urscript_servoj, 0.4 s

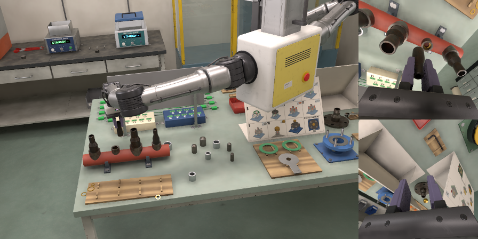R joints 8 109 -23 137 -87 66 9, 299 -420 338, 0 0 -100, 52 -85 0, 34. L joints 75 74 -90 92 86 -75 2, 477 510 232, 0 -1 -100, 29 96 -1, 17. Torso joints 468. Base. Camera -836 1116 1045, 70 -51 -50, -61 -79 -6
servoj([0.1422, 1.9026, -0.4051, 2.3867, -1.5182, 1.1603, 0.1616]) # right
rq_move(164) # right
servoj([1.3043, 1.2868, -1.5750, 1.6077, 1.4957, -1.3142, 0.0341]) # left
rq_move(209) # left
set_torso([0.468])
set_base([0.000, 0.000, 0.0000])

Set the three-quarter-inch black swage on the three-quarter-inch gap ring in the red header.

servoj([1.2274, 1.1942, -1.5823, 1.3988, 1.4979, -1.2206, -0.0441]) # left
rq_move(225) # left
set_base([0.000, 0.000, 0.0001])
